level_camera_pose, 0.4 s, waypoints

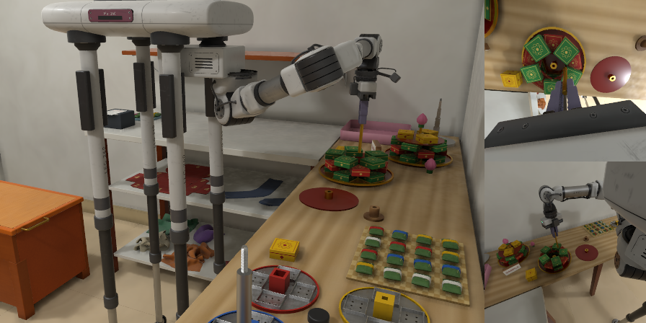R 375 279 1320, 0 100 0, -10 0 -100, 9. Base. Camera 479, 0 30 95, 100 -1 0
R594570580500600500490500400009 B500500500

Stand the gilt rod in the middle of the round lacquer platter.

R595578590501600499490499400000
